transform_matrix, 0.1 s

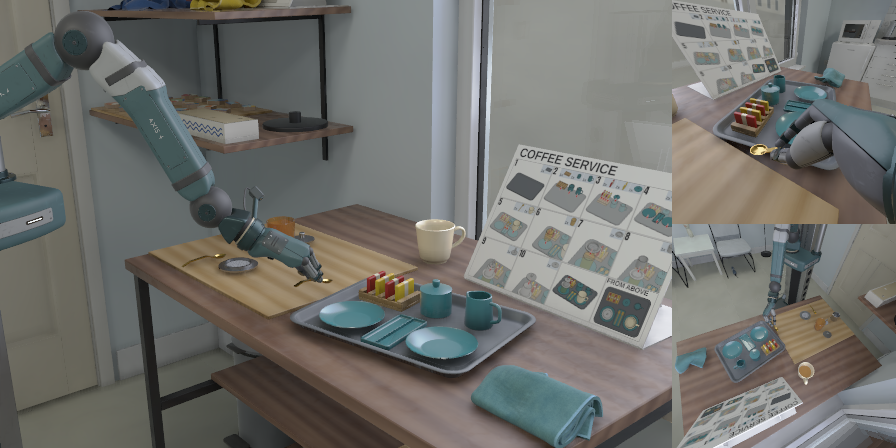R 612 366 64, 11 62 -78, 99 -15 2, 0, tips 15 37 125, 16 56 126, 6 44 69. Base. Camera 1396 -764 586, -52 80 -29, 84 54 -2
matrix: 0.110 0.988 0.110 0.612 0.770 -0.155 0.619 0.366 0.628 0.017 -0.778 0.064; gripper: 0.000; thumb: 0.015 0.037 0.125; index: 0.016 0.056 0.126; middle: 0.006 0.044 0.069
base: 0.000 0.000 0.000

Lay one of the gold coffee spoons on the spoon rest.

matrix: 0.110 0.989 0.096 0.665 0.818 -0.145 0.557 0.357 0.565 0.017 -0.825 0.065; thumb: 0.015 0.041 0.123; index: 0.017 0.051 0.125
